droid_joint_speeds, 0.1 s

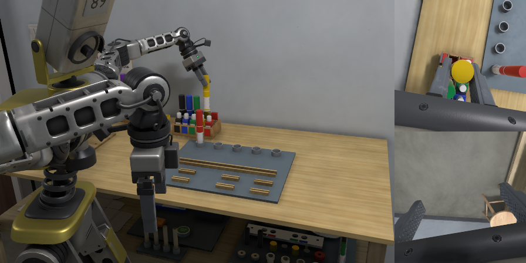R joints 10 110 12 120 118 -98 32, 301 -364 1127, 0 0 -100, 0 100 0, 110. L joints 64 98 -60 60 -64 79 -57, 349 674 1048, 47 -16 -87, -32 -95 0, 26. Torso joints 427. Base. Camera 423 -987 1524, -7 92 -38, 100 6 -4

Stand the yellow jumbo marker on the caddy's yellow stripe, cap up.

[0.02, 0.00, 0.00, 0.01, 0.01, -0.01, 0.01, 0.00, 1.09, -0.02, -1.24, -0.02, 0.00, -0.17, -0.16, 0.85, -0.002, 0.000, 0.000, 0.00]
